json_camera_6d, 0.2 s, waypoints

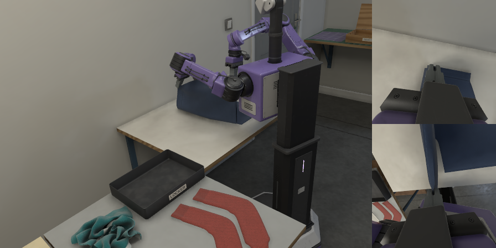R 253 -241 1737, 0 93 38, 70 -27 67, 4. L -49 -248 2077, -30 65 70, 69 -37 63, 4. Base. Camera 900, -10 -88 -46
{"right": {"position": [0.253, -0.241, 1.737], "rotation": [-0.718, -0.265, 0.643, 0.696, -0.268, 0.666], "gripper": 0.004}, "left": {"position": [-0.049, -0.248, 2.077], "rotation": [-0.664, -0.669, 0.334, 0.685, -0.366, 0.630], "gripper": 0.004}, "base": [0.000, 0.000, 0.000]}

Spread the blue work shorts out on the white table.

{"right": {"position": [0.265, -0.243, 1.748], "rotation": [-0.724, -0.259, 0.639, 0.690, -0.259, 0.676], "gripper": 0.002}, "left": {"position": [-0.043, -0.250, 2.082], "rotation": [-0.666, -0.670, 0.328, 0.679, -0.362, 0.639], "gripper": 0.003}, "base": [0.000, 0.000, 0.000]}
